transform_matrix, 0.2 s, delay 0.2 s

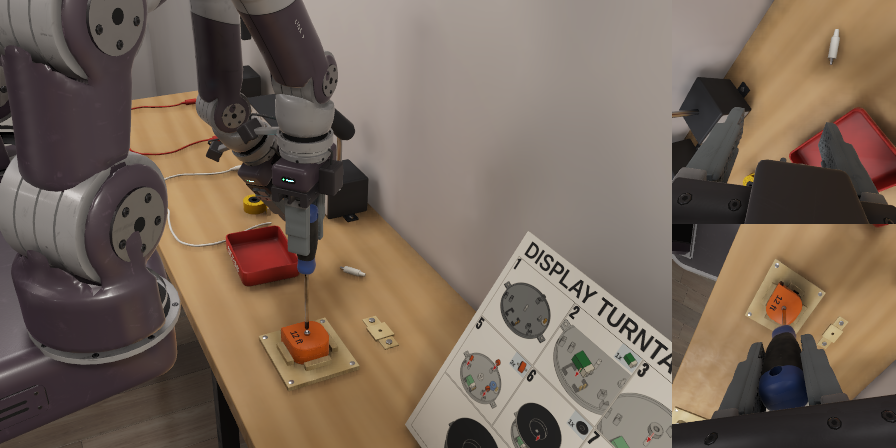R 379 -30 1063, 0 0 -100, 85 52 -1, 33. L 508 181 988, 57 -2 -82, -78 -34 -53, 73. Base. Camera -80 -723 1589, 51 69 -52, 81 -58 1
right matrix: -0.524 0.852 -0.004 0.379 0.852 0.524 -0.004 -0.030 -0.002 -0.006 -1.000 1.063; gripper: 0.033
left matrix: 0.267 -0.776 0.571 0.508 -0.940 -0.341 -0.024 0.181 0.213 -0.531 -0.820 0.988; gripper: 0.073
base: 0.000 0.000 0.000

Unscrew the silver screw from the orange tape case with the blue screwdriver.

right matrix: -0.177 0.984 0.000 0.379 0.984 0.177 -0.002 -0.030 -0.002 0.000 -1.000 1.054; gripper: 0.001
left matrix: 0.267 -0.776 0.572 0.508 -0.940 -0.341 -0.024 0.181 0.213 -0.531 -0.820 0.988
